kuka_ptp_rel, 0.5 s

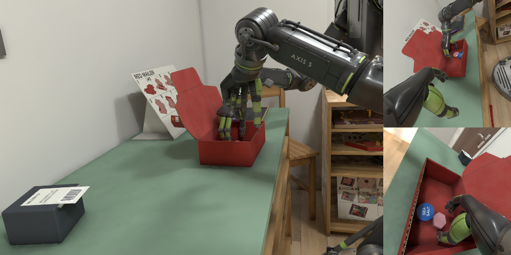R joints 34 19 -49 94 44 -67 -11, 462 2 818, 0 -1 -100, 51 86 0, 59, tips 15 9 124, 23 86 125, 6 81 125, -10 41 65, -21 39 59. L joints 8 51 6 117 82 -89 -34, 379 297 953, -1 -1 -100, -50 87 0, 77, tips 14 -1 124, 24 -93 126, 7 -93 125, -10 -41 66, -21 -39 60. Torso joints 452. Base. Camera 293 1042 1132, 28 -93 -25, -96 -27 -10

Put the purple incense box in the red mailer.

R: PTP_REL {A1 5.14, A2 8.09, A3 6.37, A4 15.37, A5 11.79, A6 -13.25, A7 2.37}
R: GRIP(54.5)
R: SET_thumb({thumb_x 0.0, thumb_y -2.4, thumb_z 0.1})
R: SET_index({index_x 0.2, index_y -0.2, index_z 0.0})
R: SET_middle({middle_x 0.0, middle_y 3.3, middle_z 0.4})
R: SET_ring({ring_x 0.0, ring_y -0.1, ring_z 0.9})
R: SET_little({little_x -0.1, little_y -0.3, little_z 1.1})
L: PTP_REL {A1 -0.02, A2 0.00, A3 0.02, A4 -0.04, A5 0.02, A6 0.01, A7 -0.05}
L: GRIP(77.0)
